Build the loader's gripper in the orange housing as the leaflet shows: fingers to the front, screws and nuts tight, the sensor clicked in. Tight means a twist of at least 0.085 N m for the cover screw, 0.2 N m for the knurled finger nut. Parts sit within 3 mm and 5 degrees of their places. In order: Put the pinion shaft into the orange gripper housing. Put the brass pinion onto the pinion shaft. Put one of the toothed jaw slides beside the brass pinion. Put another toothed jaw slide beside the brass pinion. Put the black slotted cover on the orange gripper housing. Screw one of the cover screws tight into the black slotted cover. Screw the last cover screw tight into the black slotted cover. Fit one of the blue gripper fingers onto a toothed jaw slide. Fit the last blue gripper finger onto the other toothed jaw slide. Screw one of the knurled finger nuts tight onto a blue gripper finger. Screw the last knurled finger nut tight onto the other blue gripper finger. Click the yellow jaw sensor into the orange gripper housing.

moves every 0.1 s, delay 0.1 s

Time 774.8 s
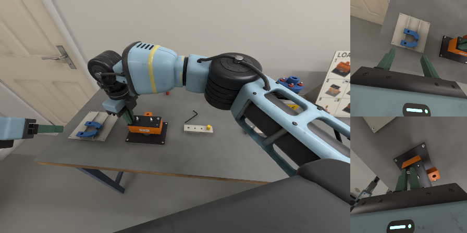C548 R457591329501600501552499585008e530536308 L401575305501581559600500499066e360533208 E486547

R499501501500553500500
R499501501500554500500
R499501501500554500500e500494499
R499501501500554500500
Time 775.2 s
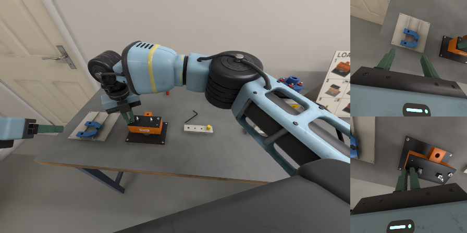C548 R457591329501600501594499533008e530535308 L401575305501581559600500499066e360533208 E486547

R499501501500554500500
R500501501500553500500
R500501501500553499500
R500501501499554499500
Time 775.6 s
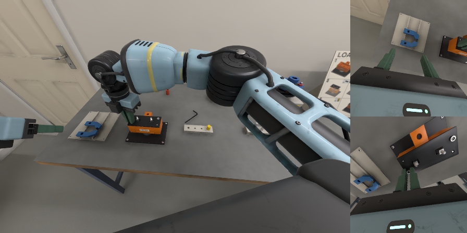C548 R457591329500600501590500456008e530533308 L401575305501581559600500499066e360533208 E486547

R500501501500554500500
R500501501500550500500
R500501500500531500500
R500501500500512500500
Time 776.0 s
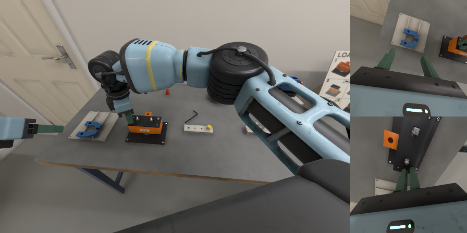C548 R457591330500600501528501404008e530531307 L401575305501581559600500499066e360533208 E486547

hold
hold
R500501500500499499510
R500501500500499499505
